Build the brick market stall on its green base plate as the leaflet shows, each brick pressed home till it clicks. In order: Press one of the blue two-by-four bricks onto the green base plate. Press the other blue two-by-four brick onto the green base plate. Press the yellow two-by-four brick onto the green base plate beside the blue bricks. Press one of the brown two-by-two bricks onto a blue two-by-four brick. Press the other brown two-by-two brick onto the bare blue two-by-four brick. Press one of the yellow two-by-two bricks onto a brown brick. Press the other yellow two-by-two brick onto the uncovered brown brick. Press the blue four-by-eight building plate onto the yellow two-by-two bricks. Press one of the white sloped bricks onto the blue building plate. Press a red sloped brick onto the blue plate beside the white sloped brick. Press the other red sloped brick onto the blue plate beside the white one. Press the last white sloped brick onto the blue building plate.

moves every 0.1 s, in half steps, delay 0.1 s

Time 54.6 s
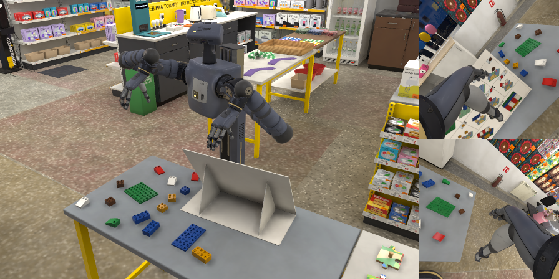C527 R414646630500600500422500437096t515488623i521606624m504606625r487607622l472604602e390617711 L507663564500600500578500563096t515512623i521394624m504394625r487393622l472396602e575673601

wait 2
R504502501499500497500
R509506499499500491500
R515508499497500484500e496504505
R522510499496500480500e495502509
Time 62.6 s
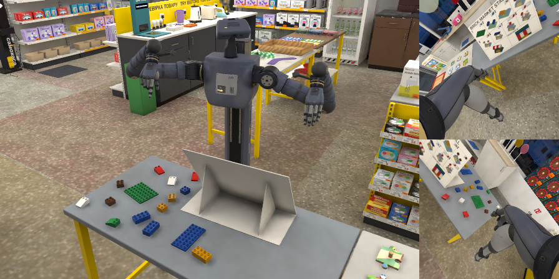C527 R430643660500600499484499401072t515488623i515606624m506543575r490540566l478539560e391638737 L609663619500600500536500593096t515512623i521394624m504394625r487393622l472396602e648673684

R494504498 L495500496 B505500511
B509500523
B513500538
R505498498502500501500 L504502499 B517500549
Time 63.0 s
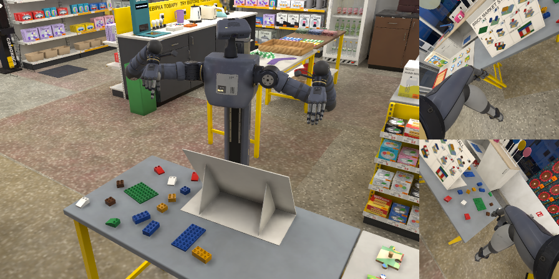C527 R432643655500600499488499401072t515488623i515606624m506543575r490540566l478539560e391638731 L612662621500600500532500595096t515512623i521394624m504394625r487393622l472396602e651673688

B522501559
L503502499 B525501567
B527502574
R503500499 B528502578
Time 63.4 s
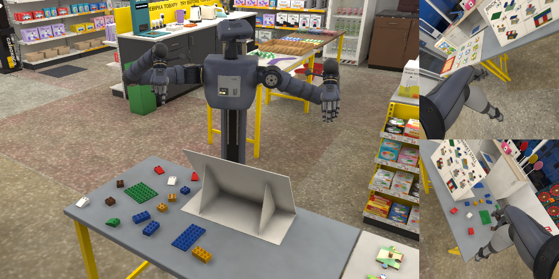C527 R447643632500600500504500400072t515488623i515606624m506543575r490540566l478539560e394638700 L630663627500600500516500599096t515512623i521394624m504394625r487393622l472396602e657673699

B529502580
B529502579
B528502579
B527502575
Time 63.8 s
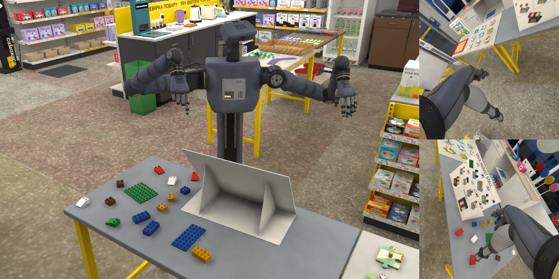C527 R473643605500600500526500404072t515488623i515606624m506543575r490540566l478539560e406638659 L653663641500600500494500600096t515512623i521394624m504394625r487393622l472396602e662673718

B525502568
B522502560
B518501550
L497498501 B515501538
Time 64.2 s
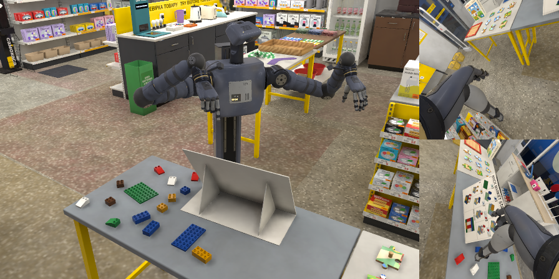C527 R499643587500600500544500410072t515488623i515606624m506543575r490540566l478539560e425638625 L668663656500600500475500597096t515512623i521394624m504394625r487393622l472396602e663673735

R495498502 B510501526
B506501515
R495500502 L496498499 B503501502
B506500489
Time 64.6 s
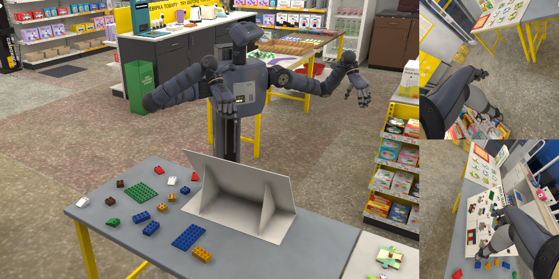C527 R515643579500600500553500415072t515488623i515606624m506543575r490540566l478539560e435638612 L676663666500600500465500594096t515512623i521394624m504394625r487393622l472396602e663673742

B513500475
R498502495 L500500494 B522500463
B529499452
B534499440
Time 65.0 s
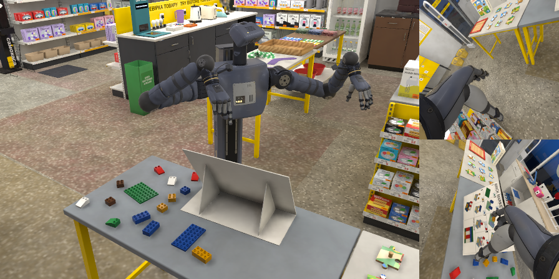C527 R508642576500600500548500412072t515488623i515606624m506543575r490540566l478539560e430638613 L674662653500600500470500596096t515512623i521394624m504394625r487393622l472396602e666673730

R496500499500502500500 L499500497 B539498432
L496498499 B543497427
B545497422
R499502497 B547497421
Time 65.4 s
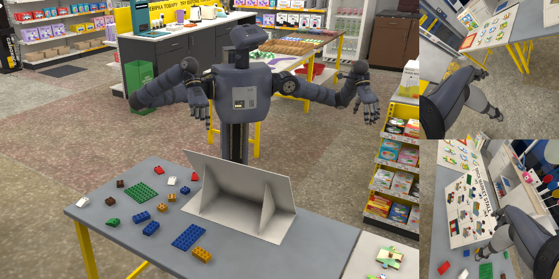C527 R490643568500600500533500406072t515488623i515606624m506543575r490540566l478539560e417638618 L667663617500600500486500599096t515512623i521394624m504394625r487393622l472396602e671672688

B547496420
B547496420
B544497425
B541497432
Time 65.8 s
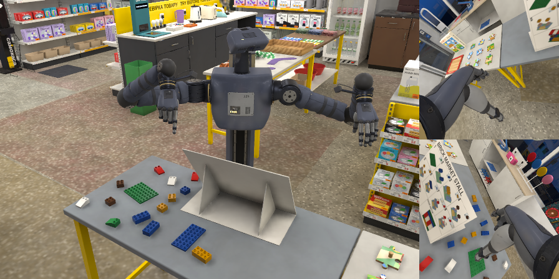C527 R458643562500600500507500400072t515488623i515606624m506543575r490540566l478539560e403638628 L642663563500600500513500599096t515512623i521394624m504394625r487393622l472396602e666672637

B537497438
B532498447
B525498460
L503500503 B518499471
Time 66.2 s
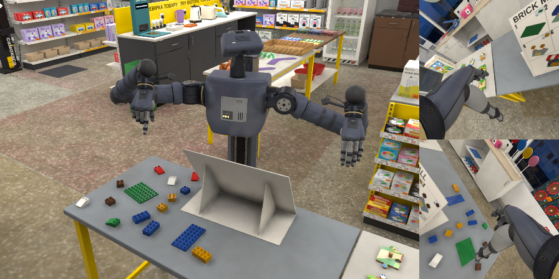C527 R435643562500600500488500401072t515488623i515606624m506543575r490540566l478539560e393638638 L616663529500600500531500595096t515512623i521394624m504394625r487393622l472396602e654672598

R506498502 B511499483
L506498506
R504498501500498500500
hold
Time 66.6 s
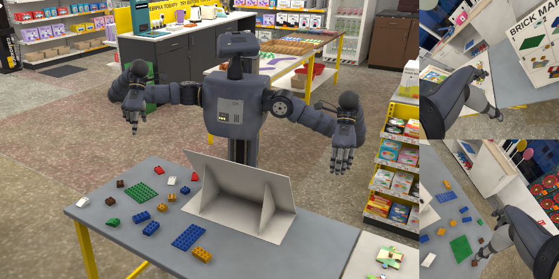C527 R428643563500600500482500402072t515488623i515606624m506543575r490540566l478539560e391638641 L607663520500600500536500593096t515512623i521394624m504394625r487393622l472396602e648672586

hold
hold
hold
hold
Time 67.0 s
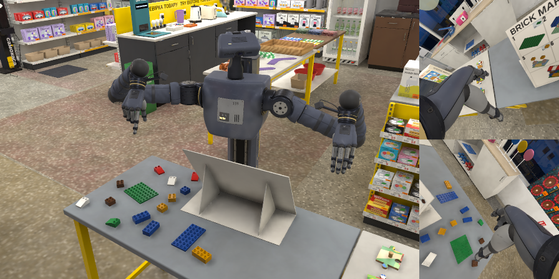C527 R429643563500600500483500401072t515488623i515606624m506543575r490540566l478539560e391638641 L607663521500600500536500593096t515512623i521394624m504394625r487393622l472396602e648673586

L500500500
R500500500
hold
Rt500502500i500499500 B500500500
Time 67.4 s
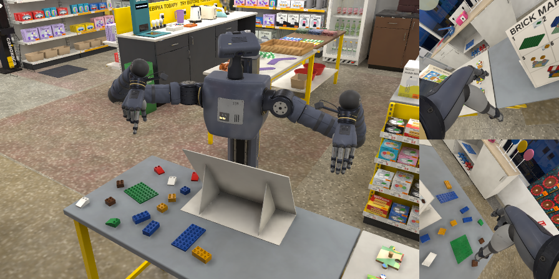C527 R429643563500600500483500401072t515488623i515606624m506543575r490540566l478539560e391638641 L607663521500600500536500593096t515512623i521394624m504394625r487393622l472396602e648673586

R501510492500496500500t500510502i500491502
R498524480500492500500t500513501i500488501
R497546465500486500500t500514501i500485501
R498568455500480500500t500511500i500488500
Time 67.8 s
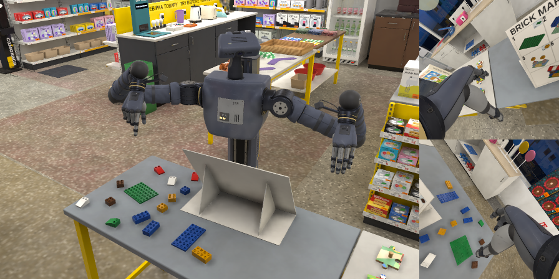C527 R429645561500600500486500401059t515497625i515597625m506543575r490540566l478539560e391639640 L607663521500600500536500593096t515512623i521394624m504394625r487393622l472396602e648673586

R498586451500476500500t500511500i500488500
R498596449500474500500t500503500i500499500
R497600446498474499500t500509500i500491500m500500498r500500499l501500499
R498600444498472499500t500503500i500495500m500500499r499500500l501500500
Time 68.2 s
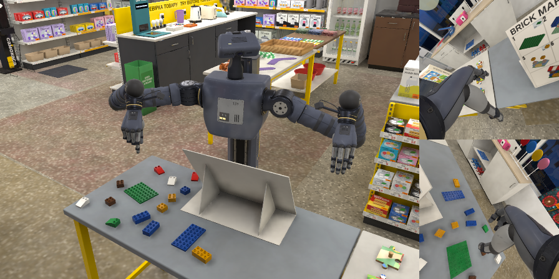C527 R428662551500600501503501400039t515510625i515583625m506543575r490540566l478539560e391647638 L607663520500600500536500593096t515512623i521394624m504394625r487393622l472396602e648673586

R497600446498472499500t500503500r499500500e508538484
R499600447498474499500t500501500i500497500m500500501e510534478
R498602449498474499500t501511498i501487498m500500499r500500498l500500498
R498602449500472500500t500502500i500501500m500500501r501500500l500499500
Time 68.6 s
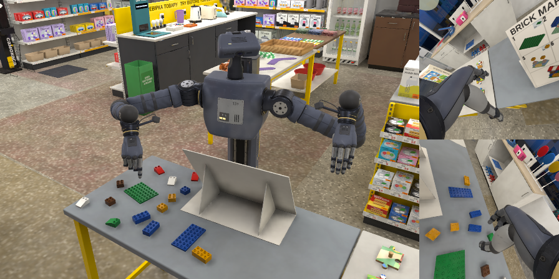C527 R428684540500600500523500403032t515514625i515577626m506543574r489540566l479539559e393656634 L607663520500600500536500593096t515512623i521394624m504394625r487393622l472396602e648673586

R497598453499474502500l500500501
R498590457497474501500m500500501r500500501
R498578468498474499500
R498566476498474499500
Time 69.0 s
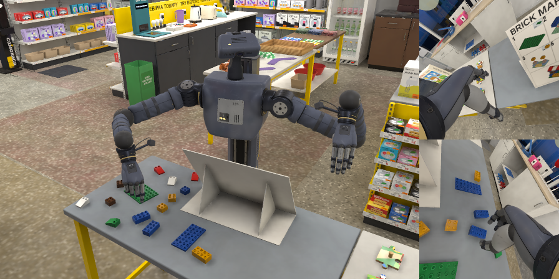C527 R428704529500600500542500409030t515516625i515578625m506543575r490540566l479539560e397665627 L607663520500600500536500593096t515512623i521394624m504394625r487393622l472396602e648673586

R499550483500480500500
R499534489499486502500
R501518496497492501500
R500506500498496499500
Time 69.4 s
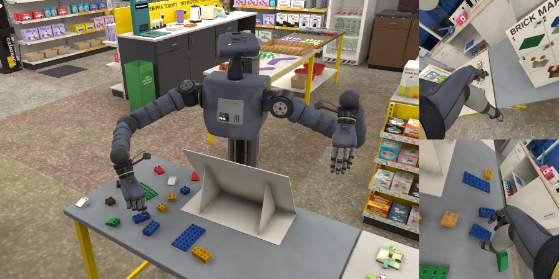C527 R428716525500600500555500416030t515516625i515578625m506543575r490540566l479539560e401670622 L607663520500600500536500593096t515512623i521394624m504394625r487393622l472396602e648673586

hold
hold
R502506501
R502514501t500506500i500496500
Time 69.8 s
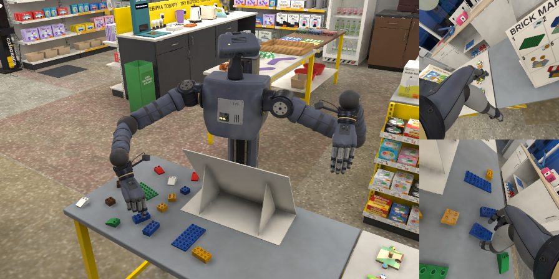C527 R428717525500600500556500417030t515516625i515578625m506543575r490540566l479539560e401670622 L607663520500600500536500593096t515512623i521394624m504394625r487393622l472396602e648673586

R502520501502502501500t500507500i500495500
R499522502t500507500i500495500
R499520502500500500500t500505500i500495500
R500514500t500505500i500495500
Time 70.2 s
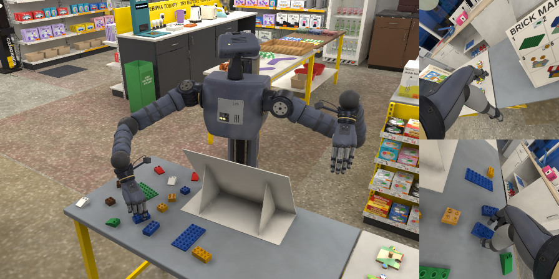C527 R428720525500600500556500417022t515522625i515574626m506543575r490540566l479539560e402672622 L607663520500600500536500593096t515512623i521394624m504394625r487393622l472396602e648673586

R501508498t500505500i500495500
R500504500t500505500i500495500
Rt500506498i500494498l500500499
Rt501518495i502483495m500500497r500500498l500500498
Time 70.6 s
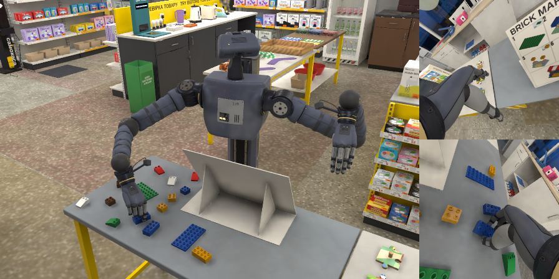C527 R428722525500600500556500417016t515526625i515570626m506543575r490540566l479539560e402673622 L607663520500600500536500593096t515512623i521394624m504394625r487393622l472396602e648673586

Rt503527490i504473490r500500497l501500497
Rt503529489i505472490m500500497r500500497
R500498500t503529489i505471489m500500497r500500497l501501497
R500492500m500500497r500500497
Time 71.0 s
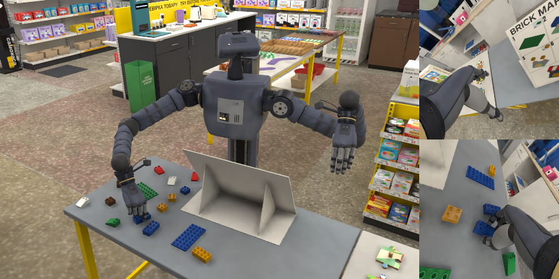C527 R428722525500600500556500417013t515529624i521568626m507543571r490540563l479539557e402673622 L607663520500600500536500593096t515512623i521394624m504394625r487393622l472396602e648673586

R500482500i495471488m500500497r500500497l500500498
R500472500t511527490i490472488m500500497r500500497l500500498
R500460500t515526490i492471487m500500497l500500498e494480498
R500456500i498471488m500500497r500501498l500501498e493474496
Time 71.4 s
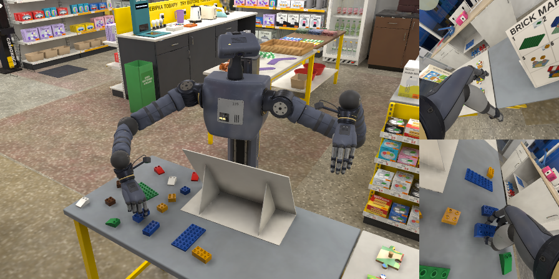C527 R428719525500600500556500417011t509530623i522567626m507543568r490540560l479540554e402672622 L607663520500600500536500593096t515512623i521394624m504394625r487393622l472396602e648673586

R500470500i502472489m500500497r500501498l500501498
hold
Rt500530489m500501498r500501499l500501499
hold
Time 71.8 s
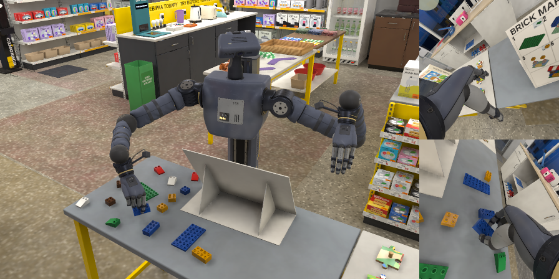C527 R428713525500600500556500417013t523528624i514567625m507544564r490541557l478541552e401668622 L607663520500600500536500593096t515512623i521394624m504394625r487393622l472396602e648673586

R499498504
R500488519499496497500t497529489m500501500r499501499
R497480541499490497500
R494484572498482495500
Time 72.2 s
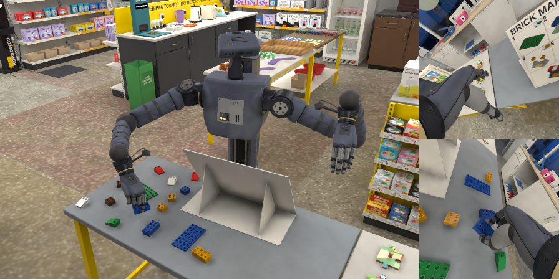C527 R428712528501600500558499418014t521528624i514567625m507545563r490542556l478542551e400668623 L607663520500600500536500593096t515512623i521394624m504394625r487393622l472396602e648673586

R492492597495474490500
R491500607493470489500
R492508605493470489500t498529489r500501500
R495518589495470490500
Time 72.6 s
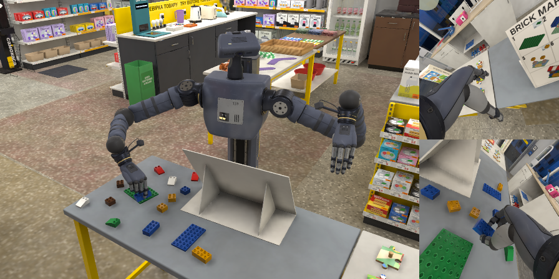C527 R426710548507600496571492430014t520528624i515568625m507545563r490542556l478542551e394668640 L607663521500600500536500593096t515512623i521394624m504394625r487393622l472396602e648673586

R496524568495472490500
R497528541496478492500
R497526522498486495500
R499516508499492497500
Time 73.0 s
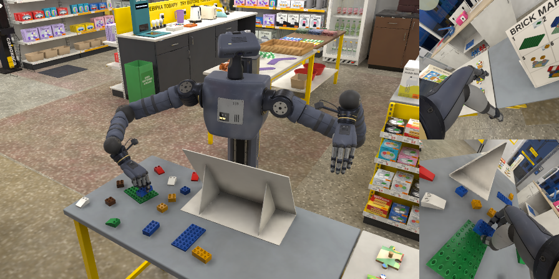C527 R425715560514599494582486444014t517528624i515568625m507545563r490543556l478542551e393668652 L607663521500600500536500593096t515512623i521394624m504394625r487393622l472396602e648673586

Rt499529489i505471489
hold
hold
R500500500503510497500
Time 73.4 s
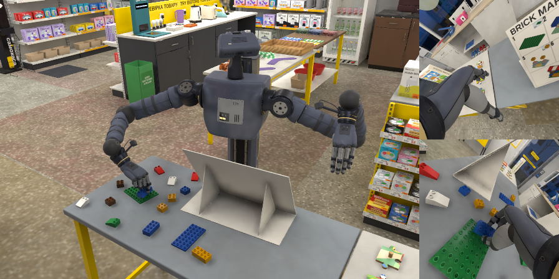C527 R425717561514599494583485446014t515528624i515568625m507545563r490543556l478542551e393669652 L607663520500600500536500593096t515512623i521394624m504394625r487393622l472396602e648673586

R502500501506518496500
R504500501508522494500
R504502501508520494500
R502508501e498492506
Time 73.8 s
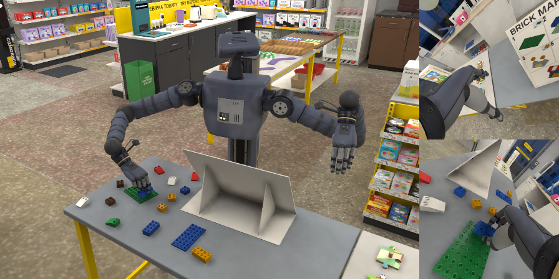C527 R426717561517598497575485436014t513528624i515568625m507545563r490543556l478542551e393668654 L607663520500600500536500593096t515512623i521394624m504394625r487393622l472396602e648673586

R500512500501504498500
R498510499500502500500t505529490
R500508500
R504504499
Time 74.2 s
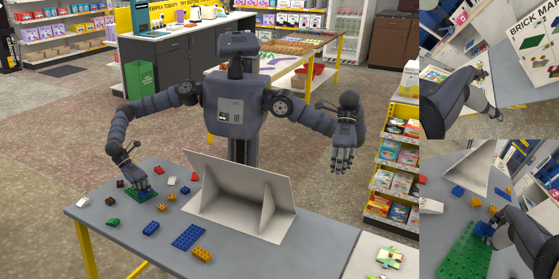C527 R426719561518598497573485433014t513528624i515568625m507545563r490543556l478542551e393668654 L607663520500600500536500593096t515512623i521394624m504394625r487393622l472396602e648673586

R508502501499500502500
R511502499500500513500
R513506500500500523500
R513506500500500525500
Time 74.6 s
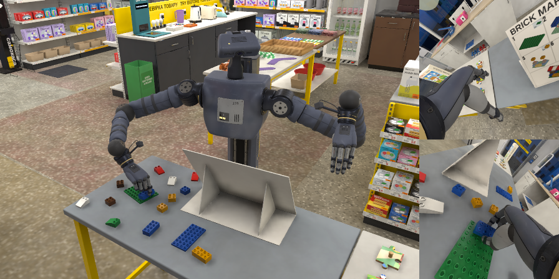C527 R427719561512599497573489433014t514527625i515568625m507545563r490543556l478542551e393668654 L607663520500600500536500593096t515512623i521394624m504394625r487393622l472396602e648673586

R508506501500500523500
R504506501
R502506501501500504500
hold
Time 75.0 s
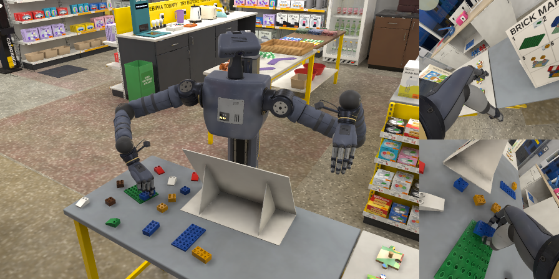C527 R429720561499600497574499433014t514528624i515568625m507545563r490543556l478542551e392666653 L607663520500600500536500593096t515512623i521394624m504394625r487393622l472396602e648673586

hold
R500504500
R500502500499500497500
R496498501499500489500
R492496499501500477500
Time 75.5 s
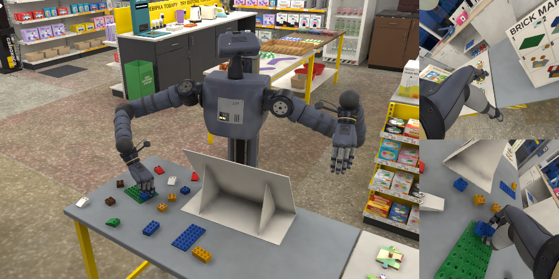C527 R429720561499600497574498433014t514528624i515568625m507545563r490543556l478542551e392666653 L607663520500600500536500593096t515512623i521394624m504394625r487393622l472396602e648673586

R488494498502500469500
R490492499500500468500
R494490500
R497490501501500498500
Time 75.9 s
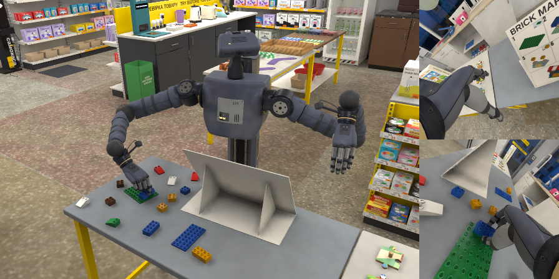C527 R427718561519598498572484433014t514527624i515568625m507545563r490543556l478542551e393668654 L607663520500600500536500593096t515512623i521394624m504394625r487393622l472396602e648673586

R500488500499500508500
R504488499500500513500
R505490498504502512500
R504494495511504510500
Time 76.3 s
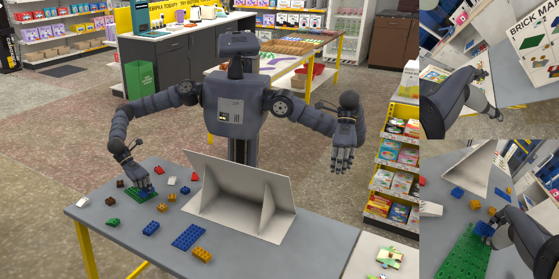C527 R427716561514599498573489433014t514527624i515568625m507545563r490543556l478542551e392667654 L607663520500600500536500593096t515512623i521394624m504394625r487393622l472396602e648673586

R507500492520506515500
R506504489523506518500
R505504491521506518500
R501504496514504513500t505530489
